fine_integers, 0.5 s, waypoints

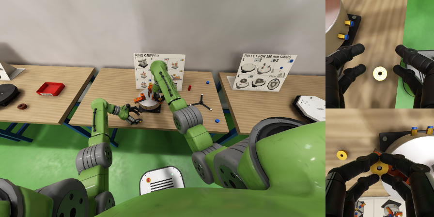R 588 -98 137, 0 -1 -100, 29 96 -1, 0, tips 19 -8 145, 18 8 146, -18 9 146, -18 -9 146. L 509 71 73, -6 -75 -66, -100 8 0, 46, tips 18 31 147, 18 -31 147, -18 -31 147, -18 31 147. Base. Camera 103 -14 745, 55 -12 -83, -21 -98 0
58822,-9763,13725,-4656,-31055,90,32,1887,-839,14524,1842,793,14556,-1842,947,14617,-1842,-857,14550,50935,7110,7253,16389,-17728,7359,4590,1802,3100,14707,1842,-3090,14677,-1842,-3066,14656,-1842,3076,14673,0,0,0

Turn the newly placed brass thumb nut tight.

58916,-9797,13561,-20105,-24207,72,228,1802,-956,14584,1842,816,14624,-1842,1027,14616,-1842,-944,14640,50969,7091,7216,16400,-17730,7348,4600,1801,3107,14705,1842,-3079,14670,-1842,-3074,14650,-1842,3084,14667,-2,-3,-3
